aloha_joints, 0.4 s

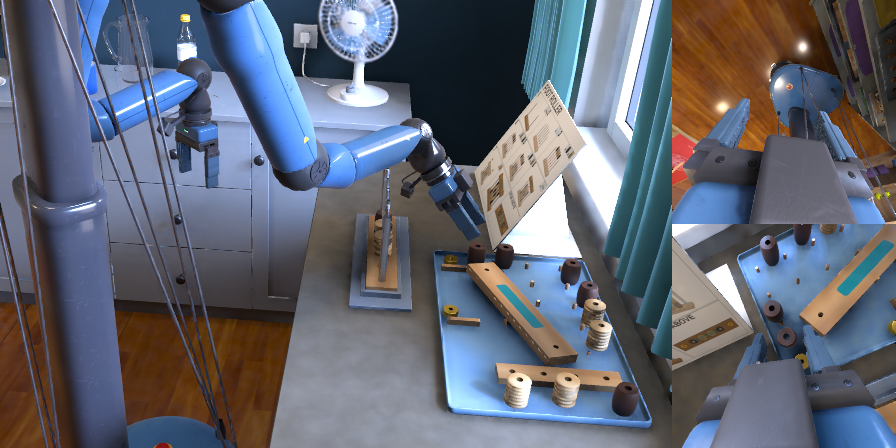R joints -9 19 71 -38 -75 70, 625 -258 93, 36 -54 -76, -83 -56 0, 54. L joints 6 -29 132 0 -103 0, 256 233 106, 0 0 -100, 10 -100 0, 94. Torso joints 785. Base. Camera -476 -1188 832, 55 69 -47, 80 -60 4
[0.104, -0.500, 2.302, 0.004, -1.800, -0.003, 1.00, -0.165, 0.333, 1.244, -0.655, -1.307, 1.230, 0.58, 0.785, 0.000, 0.000, 0.000]

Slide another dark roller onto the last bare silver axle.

[0.104, -0.500, 2.302, 0.004, -1.800, -0.003, 1.00, -0.147, 0.356, 1.120, -0.670, -1.214, 1.274, 0.58, 0.785, 0.000, 0.000, 0.000]
